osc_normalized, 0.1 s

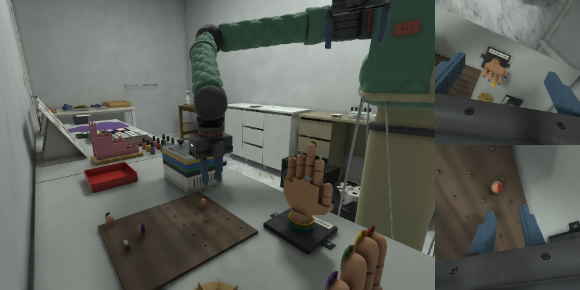R 731 -379 906, -2 -3 -100, -95 31 1, 32. L 441 -135 1262, 0 0 -100, 0 100 0, 110. Base. Camera 1161 32 1167, -72 -64 -27, -66 75 -2

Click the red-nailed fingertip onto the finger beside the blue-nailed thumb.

[0.012, -0.029, -0.068, 0.000, 0.000, 0.000, 0.42, 0.000, 0.000, 0.000, 0.000, 0.000, 0.000, -1.00, 0.000, 0.000, 0.000]
